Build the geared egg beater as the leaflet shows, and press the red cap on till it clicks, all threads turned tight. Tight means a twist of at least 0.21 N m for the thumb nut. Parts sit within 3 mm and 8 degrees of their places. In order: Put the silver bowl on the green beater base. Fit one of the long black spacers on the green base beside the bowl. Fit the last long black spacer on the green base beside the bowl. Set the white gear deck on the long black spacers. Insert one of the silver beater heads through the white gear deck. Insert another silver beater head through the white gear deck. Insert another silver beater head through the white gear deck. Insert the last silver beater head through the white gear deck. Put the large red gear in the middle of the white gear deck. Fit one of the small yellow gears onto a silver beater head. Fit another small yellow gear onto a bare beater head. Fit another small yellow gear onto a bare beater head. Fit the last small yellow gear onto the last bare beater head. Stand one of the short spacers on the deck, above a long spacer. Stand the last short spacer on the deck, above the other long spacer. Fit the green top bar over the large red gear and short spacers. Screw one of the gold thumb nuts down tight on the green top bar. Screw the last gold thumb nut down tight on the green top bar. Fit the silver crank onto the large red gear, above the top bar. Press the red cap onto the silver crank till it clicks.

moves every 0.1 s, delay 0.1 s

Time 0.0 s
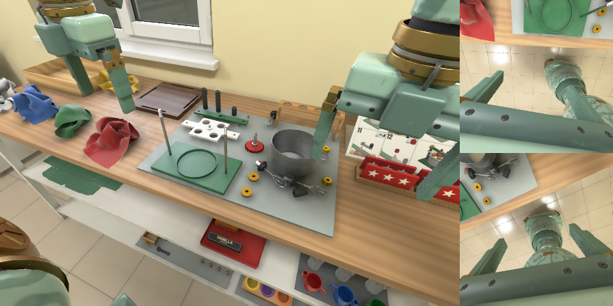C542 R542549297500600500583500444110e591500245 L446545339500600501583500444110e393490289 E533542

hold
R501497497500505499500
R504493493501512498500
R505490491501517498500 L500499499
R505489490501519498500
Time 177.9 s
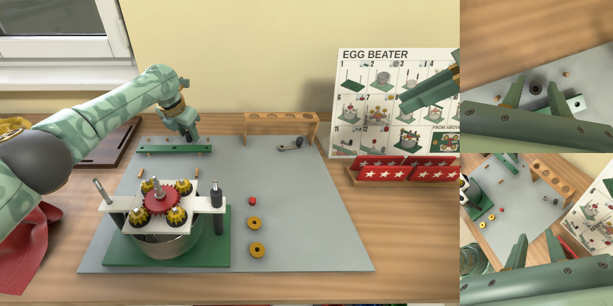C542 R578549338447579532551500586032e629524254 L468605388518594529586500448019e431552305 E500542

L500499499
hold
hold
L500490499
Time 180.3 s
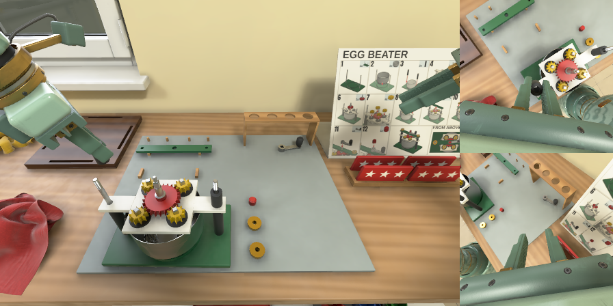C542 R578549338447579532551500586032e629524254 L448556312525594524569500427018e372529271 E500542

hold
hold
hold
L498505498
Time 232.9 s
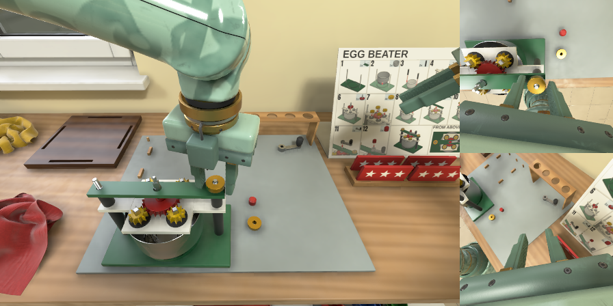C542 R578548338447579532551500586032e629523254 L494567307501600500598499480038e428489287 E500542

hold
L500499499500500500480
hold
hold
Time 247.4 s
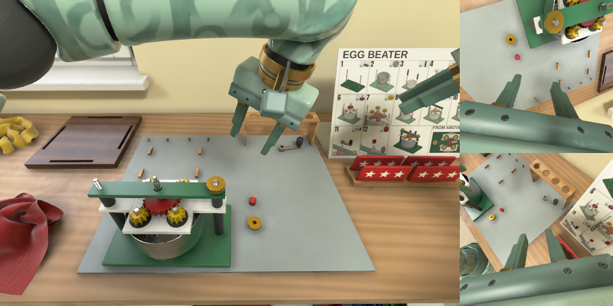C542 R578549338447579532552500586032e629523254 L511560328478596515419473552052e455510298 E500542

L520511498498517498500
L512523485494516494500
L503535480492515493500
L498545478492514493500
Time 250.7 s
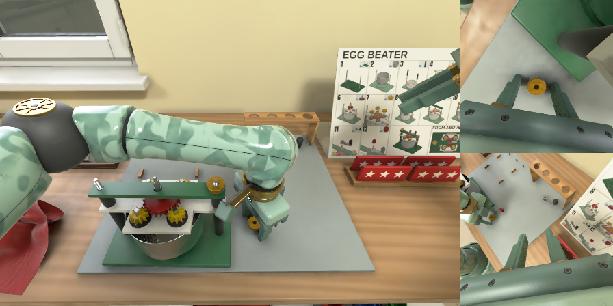C542 R578549338447579532551500586032e629523254 L512607312500600500452500588050e442541306 E500542

L500499500500500500465
L500499499
hold
hold
hold
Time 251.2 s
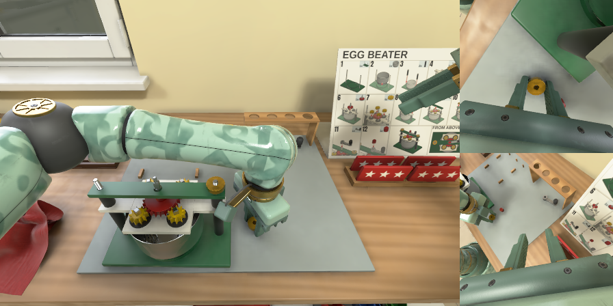C542 R578549338447579532551500586032e629523254 L512607312500600500452500588029e442541306 E500542

L500490500
L500479500500499500500
L503469503499496500500
L506461506498492499500
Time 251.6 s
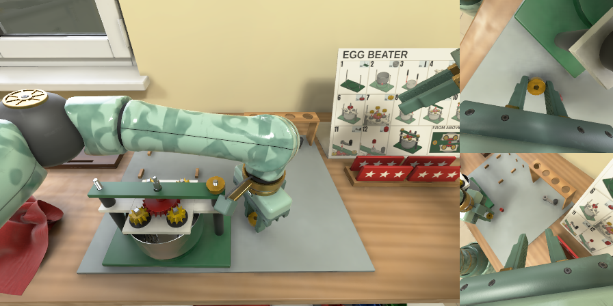C542 R578549338447579532551500586032e629523254 L513600312500600499450501586029e442536306 E500542

L509454509497488498500
L510450510497486498500
L510448510497485499500
L510449510497485498500
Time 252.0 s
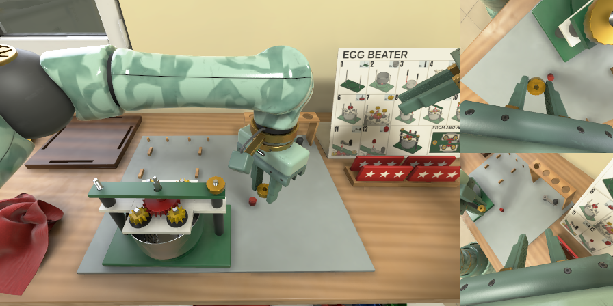C542 R578549338447579532551500586032e629523254 L517578317503600495434506575029e445523304 E500542

L506452511497484498500
L500458510497483498500
L491467508497482498500
L483476506498482498500
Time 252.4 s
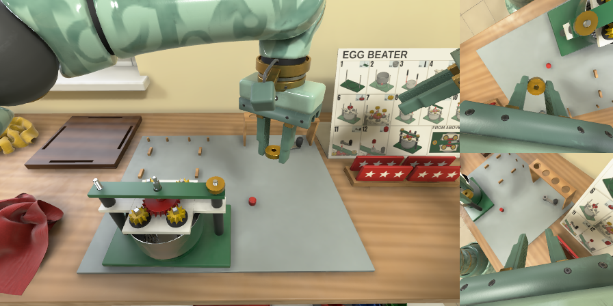C542 R578549338447579532551500586032e629523254 L517560321508599491417512555029e446512301 E500542

L475485504499481498500e473484495
L469492502499481498500
L462497499499482499500
L456499497499482499500
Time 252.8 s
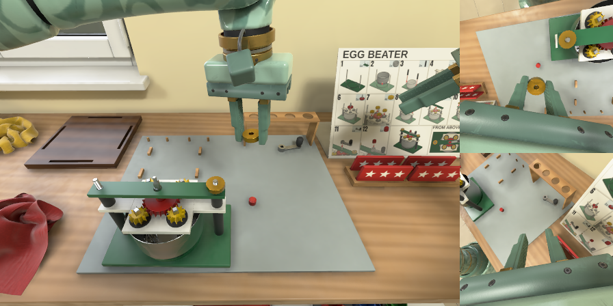C542 R578549338447579532551500586032e629523254 L504556322513599492406515529029e431507299 E500542

L451500494499483500500
L448500491500485501500e452493483
L447499488500488503500e454492479
L447499485500489504500e456495477
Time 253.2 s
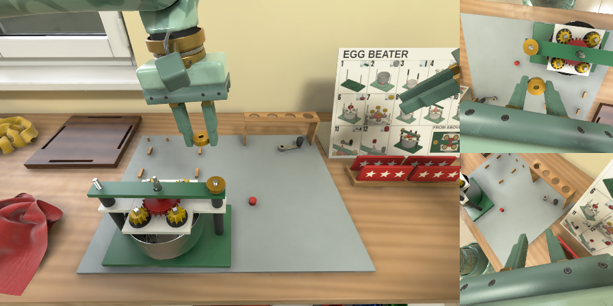C542 R578549338447579532551500586032e629523254 L482556319514599496401515507029e409505292 E500542

L448499482501489505500e459495474
L448500479501489506500e462495471
L450499477501488507500
L453500476500488507500
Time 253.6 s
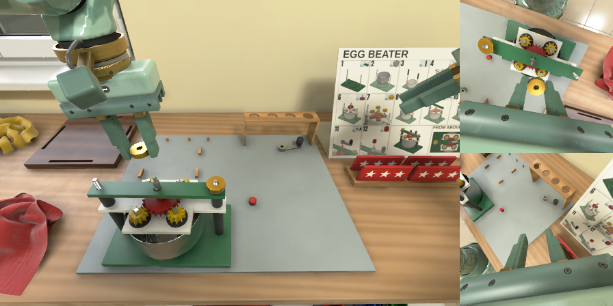C542 R578548338447579532551500586032e629523254 L460555311507600499401507489029e392503280 E500542

L460506479500490507500
L470512484500492506500
L484509491
hold
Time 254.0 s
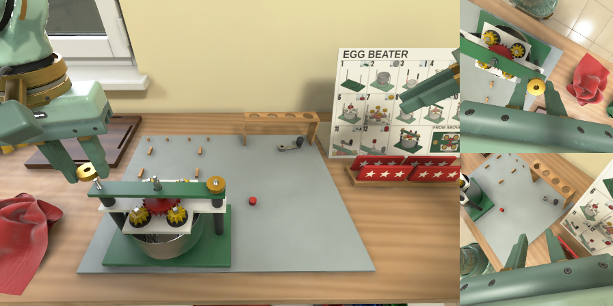C542 R578548338447579532551500586032e629523254 L447559304501600500403501477029e383505272 E500542

L499500499500500501500
hold
hold
L499504506500500499500
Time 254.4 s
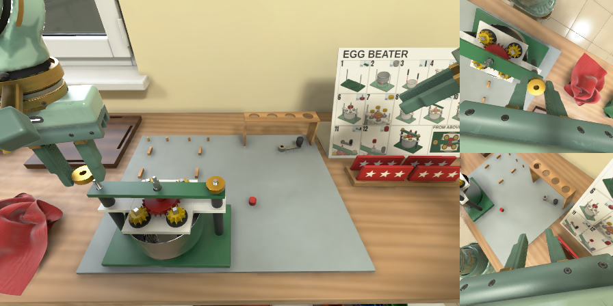C542 R578548338447579532551500586032e629523254 L447559304500600500403500477029e383504272 E500542

L498508511
L498509509500500499500
L499508504
L500509501
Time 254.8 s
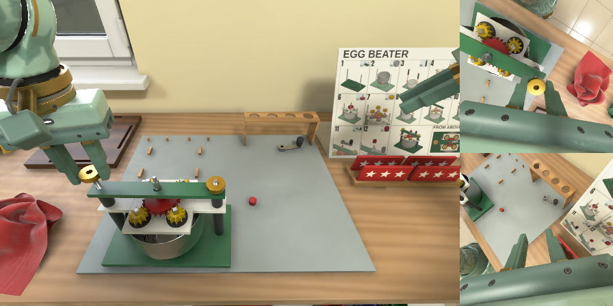C542 R578548338447579532551500586032e629523254 L446563308501600500403501477029e383507274 E500542

L500511500
L500510500
L500508499
hold
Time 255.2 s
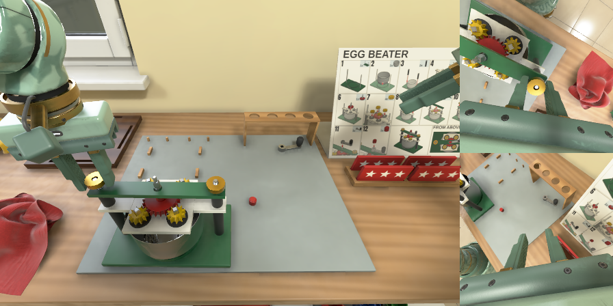C542 R578548338447579532551500586032e629523254 L446567308501600500403501477029e382510275 E500542

hold
L501501500500521500500
L501501500500542500500e498510504
L501501500500550499500
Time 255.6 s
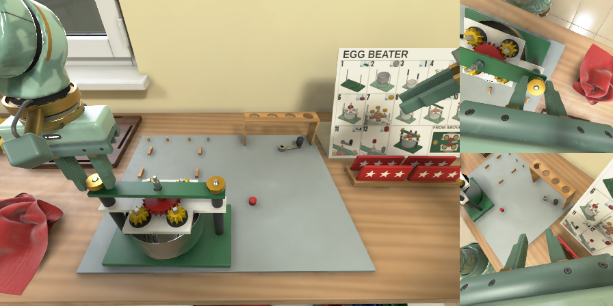C542 R578548338447579532551500586032e629523254 L446568308501600500400501507029e382512276 E500542

L501501500499551500500
L502501500499551500500
L502501500500551499500
L502500500500551499500e498514504
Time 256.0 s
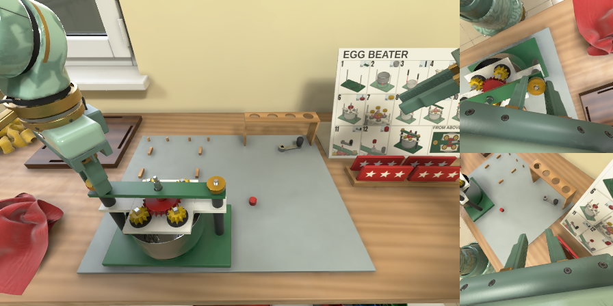C542 R578549338447579532551500586032e629523254 L446568308501600500432500573029e381519278 E500542

L502500500499551500500
L503500500499551500500
L503500500499551500500
L503500500500547499500
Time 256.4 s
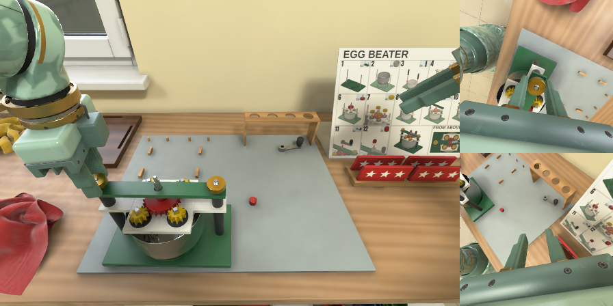C542 R578548338447579532551500586032e629523254 L446568308500600500501500600029e381524280 E500542

L504500499499543499500e502527509
L504500500500533499510e505532511
L504501500500516499509e504521507
hold
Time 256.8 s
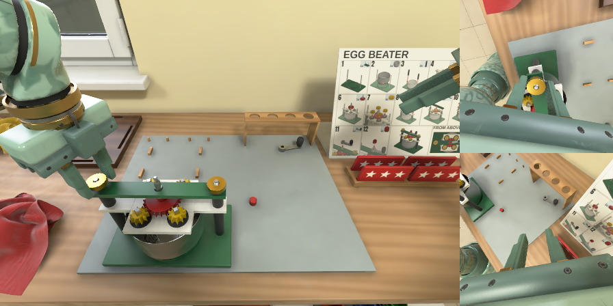C542 R578549338447579532551500586032e629523254 L446568308501600500545500589038e382534283 E500542

hold
L499500499500488499500
L499499499500467499500
L500499499500452500500
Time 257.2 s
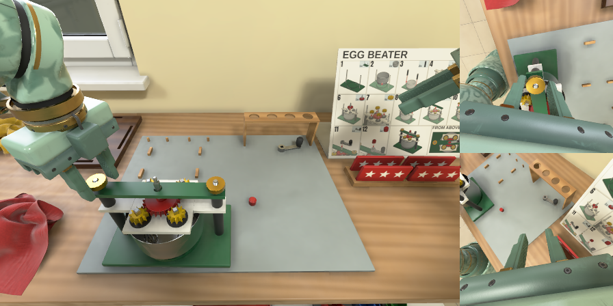C542 R578549338447579532551500586032e629523254 L447568308502600500524500597038e382533283 E500542

L500499499500447500500
L499499500501447500500
L499499500501447500500
L500500499500447500500
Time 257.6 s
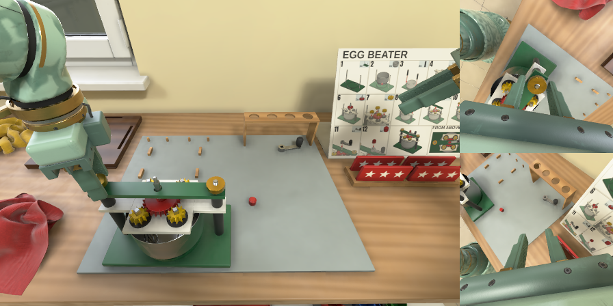C542 R578549338447579532551500586032e629523254 L447568308501600500447501585038e381526281 E500542

L500500499500447500500
L499499499501447500500
L499499499501446500500
L500499499501446500500
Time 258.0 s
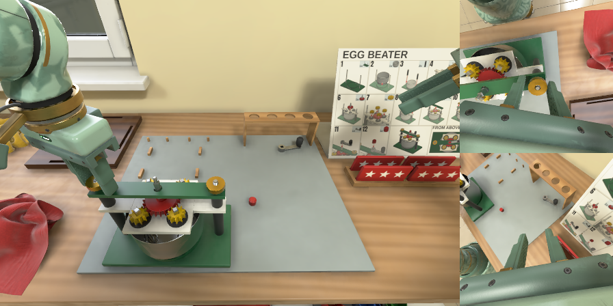C542 R578549338447579532551500586032e629523254 L446568308501600500402501520038e381520279 E500542

L500499499501447500500
L500500499500447500500
L500500499500447499500
L499499500501447500500
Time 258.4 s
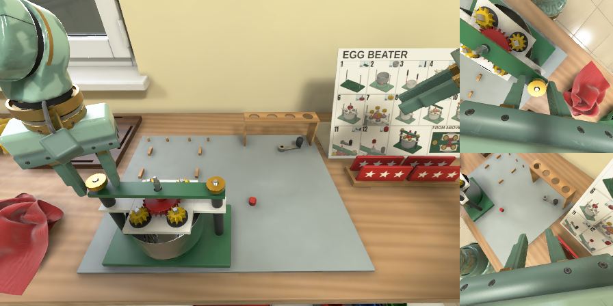C542 R578549338447579532551500586032e629523254 L447568308501600500418501443038e381514276 E500542

L499499500501447500500
L500499499501447500500e505481493
L500499499500447500500
L500499499500447500500
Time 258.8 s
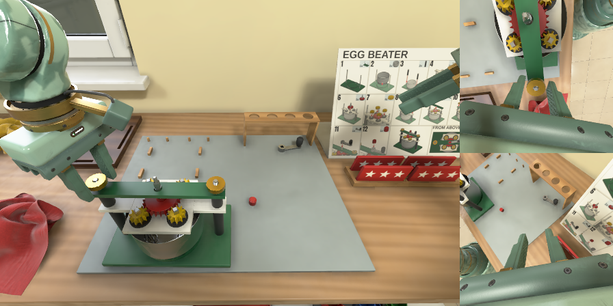C542 R578549338447579532551500586032e629523254 L447568308501600500484500401038e383506274 E500542

L499500499501446500500
L499500499501446500500e503491496
L500499500501447500500e502498500
L500499500500447500500e500503502
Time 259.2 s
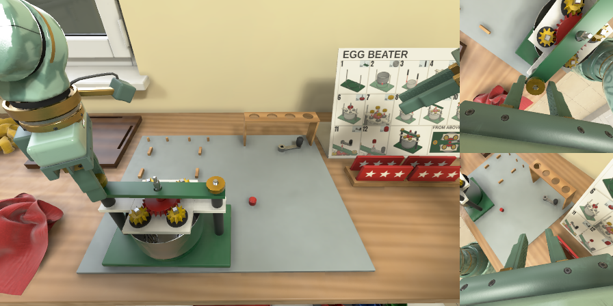C542 R578549338447579532551500586032e629523254 L446568308501600500560500420038e384502272 E500542

L500500500500447500500e499502501
L500500499501447500500e500500500
L500499499501446500500e500500500
L500499499501447500500e499501500
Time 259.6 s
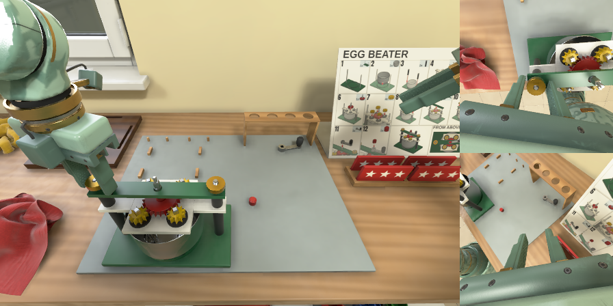C542 R578548338447579532551500586032e629523254 L447568308501600500599499488038e384502272 E500542

L500500500501447500500e500500500
L500500500501446500500e499499499
L500499499501446500500e500500500
L500499499501459500500
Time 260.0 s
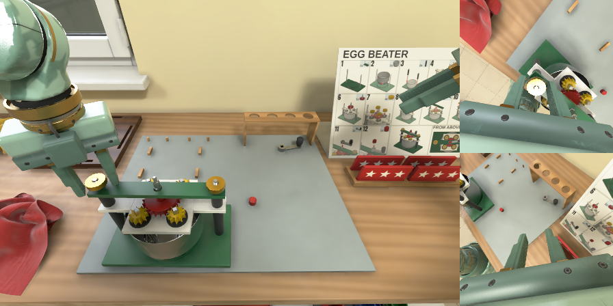C542 R578548338447579532551500586032e629523254 L447568308501600500577499563038e384502272 E500542

L500500499500480499500
hold
L499500500500500500500
L500499500500501500480
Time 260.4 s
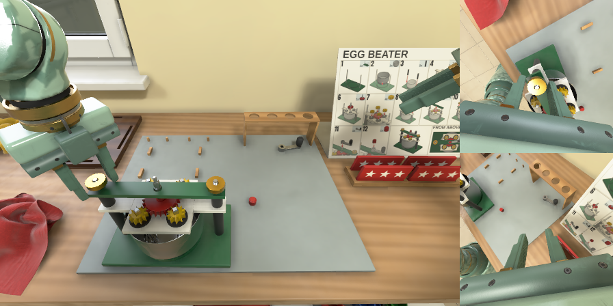C542 R578549338447579532551500586032e629523254 L446568308501600500565499576038e385502272 E500542

hold
L500500499
hold
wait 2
L500500499500522500500
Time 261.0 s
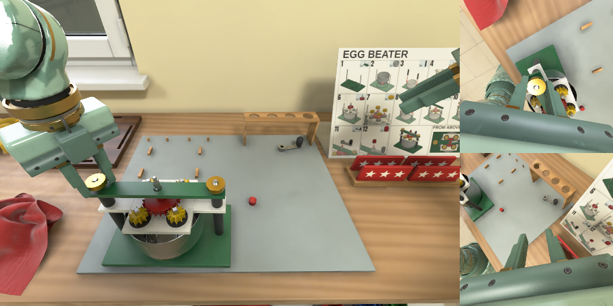C542 R578549338447579532551500586032e629523254 L447568308502600500565499576028e384502272 E500542

L500500499500545500500
L500500499500553500500
L501500499499554500500
L501500500499554500500
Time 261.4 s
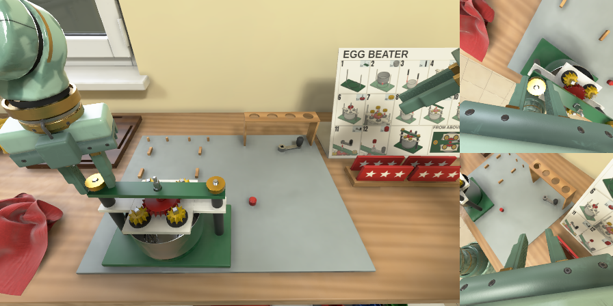C542 R578548338447579532551500586032e629523254 L446568308501600500599499513028e382508274 E500542

L501500500500553500500
L501500500500553500500
L501500500499554500500
L502500500500554500500
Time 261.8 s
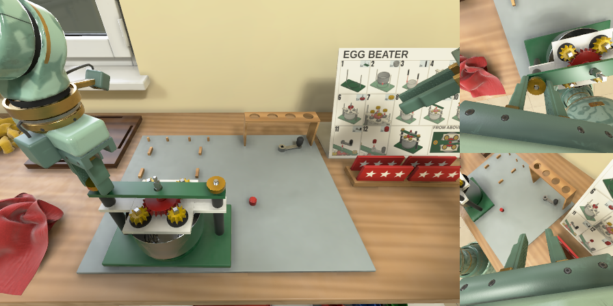C542 R578548338447579532551500586032e629523254 L446568308501600500578499438028e381515277 E500542

L502500500500554500500
L502500500499554500500
L503499500499553500500
L503499500500553500500
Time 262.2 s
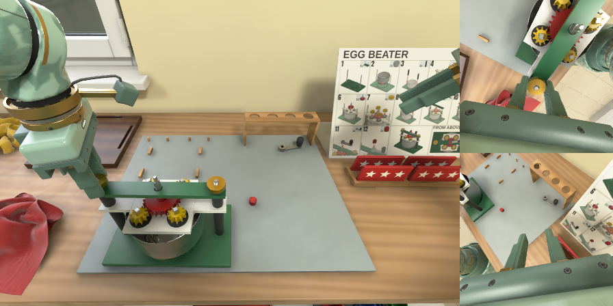C542 R578548338447579532551500586032e629523254 L446568308500600500510500400028e381521279 E500542

L503499500500554499500
L503499500499554499500
L503499499499554500500
L503499500500554500500
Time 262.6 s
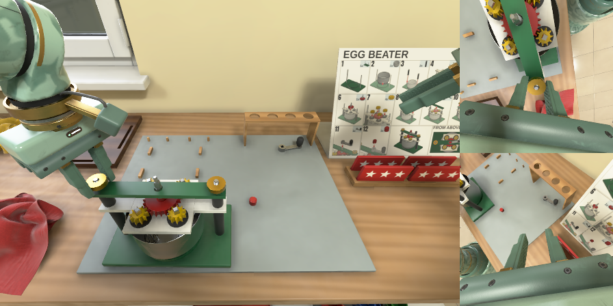C542 R578548338447579532551500586032e629523254 L446568308501600500435501424028e381528281 E500542

L503499500500554500500
L503499500500554500500
L503499500500553500500
L503499500499553500500e502506503
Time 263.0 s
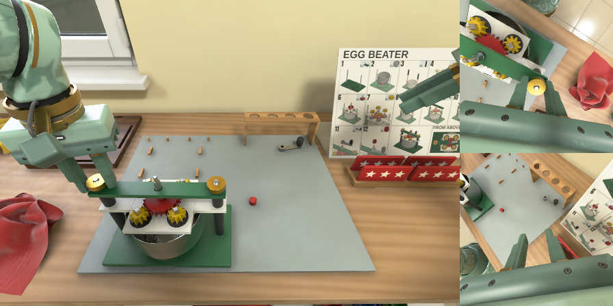C542 R578548338447579532551500586032e629523254 L446568308501600500400501495028e382534283 E500542

L503499500499554500500e502501502
L503499500500554500500e501500501
L503499500500554500500e501500501
L503499500500553500500e501500501
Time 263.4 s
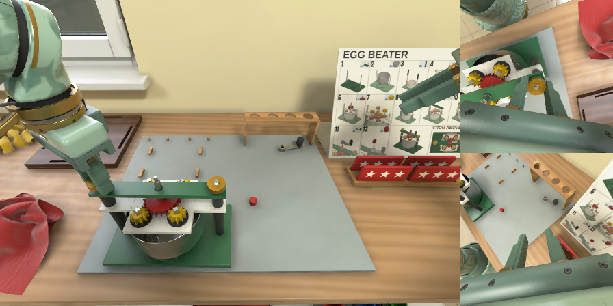C542 R578549338447579532551500586032e629523254 L446568308501600500427501569028e382534283 E500542

L503499500500553500500e501500501
L503499500500553500500
L503499500500554500500
L503499500500554500500
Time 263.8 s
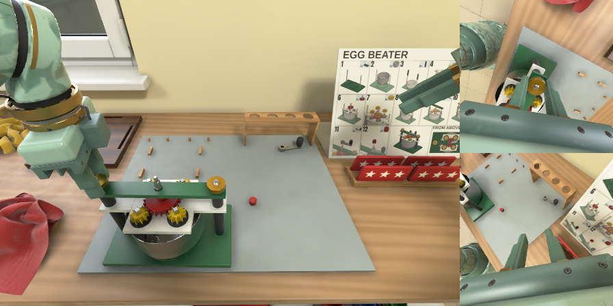C542 R578549338447579532551500586032e629523254 L446568308501600500499500600028e383537284 E500542

L503499501500550500510
L503499501500532500500
hold
hold
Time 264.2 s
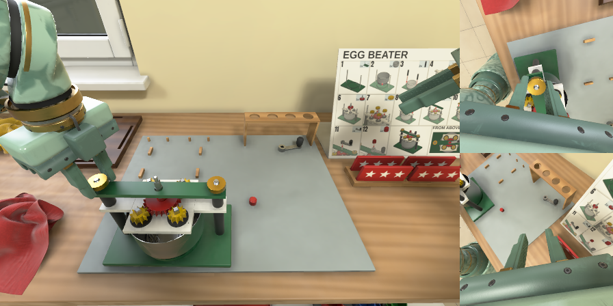C542 R578549338447579532551500586032e629523254 L446568308501600500545500589028e384541285 E500542

hold
hold
L501499499
R499499499
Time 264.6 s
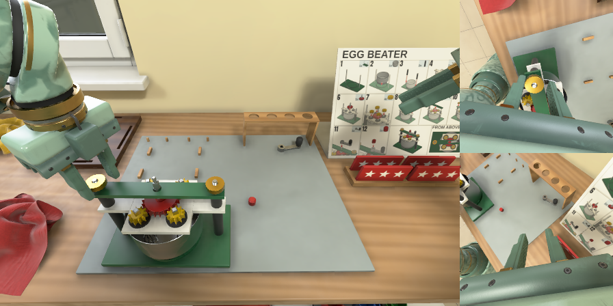C542 R578549338447579532551500586032e629523254 L446568308501600500545500589038e384541286 E500542

hold
hold
L500500500500478500500
L499500499500456499500
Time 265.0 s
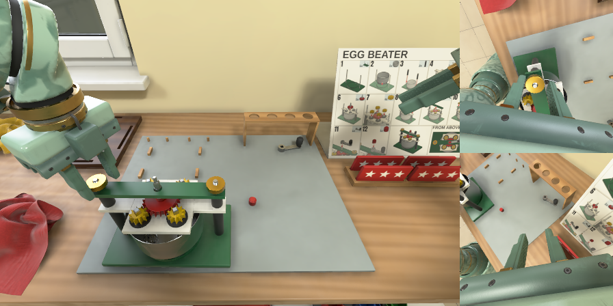C542 R578549338447579532551500586032e629523254 L447568308501600500533500594038e384540285 E500542

L499499499501447499500
L499499499501446500500
L500499499500447500500
L500499499500447499500
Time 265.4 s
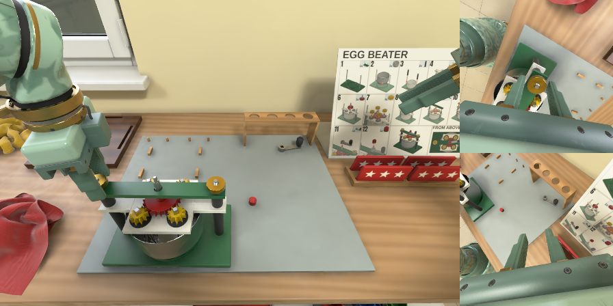C542 R578549338447579532551500586032e629523254 L447568308501600500456500590038e382532283 E500542

L499499500500447499500
L499499499500447500500
L500499499501447500500
L500500499501447500500
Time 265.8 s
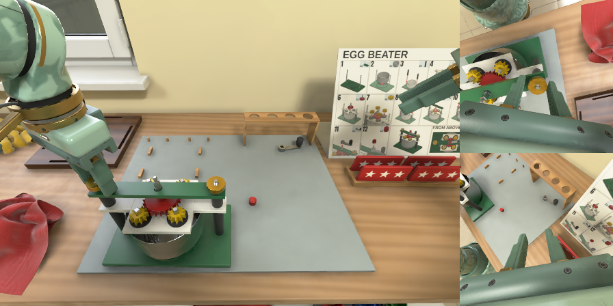C542 R578549338447579532551500586032e629523254 L447568308501600500405501530038e381525281 E500542

L499500499500447500500
L499499499500447500500
L500499499501447500500
L500499499501447500500
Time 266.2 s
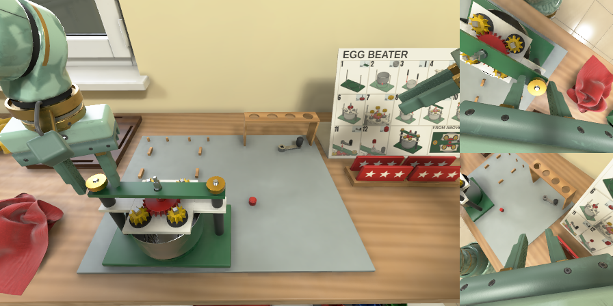C542 R578549338447579532551500586032e629523254 L446568308501600500412501452038e381519278 E500542

L500499500500446500500
L500499500500446500500
L500500499501447500500
L499500499501447500500
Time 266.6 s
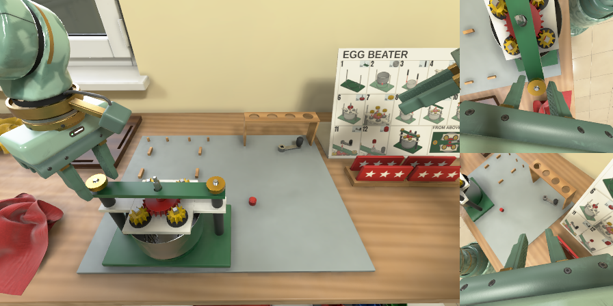C542 R578549338447579532551500586032e629523254 L447568308501600500475500403038e382513276 E500542

L499499499501447500500
L500499499501447500500
L500500499500447500500
L499499499500447500500
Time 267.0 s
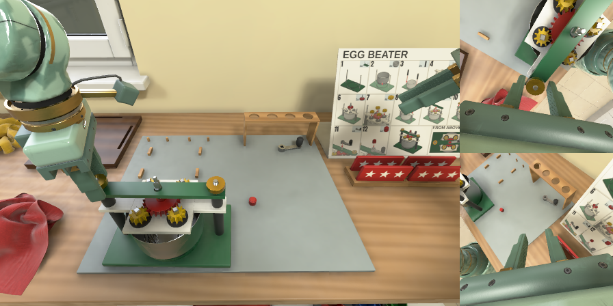C542 R578549338447579532551500586032e629523254 L447568308501600500552499414038e383506274 E500542

L499499500501447500500
L500499500501447500500e503491496
L500499499501447500500e500499499
L500500499501447500500e499501500
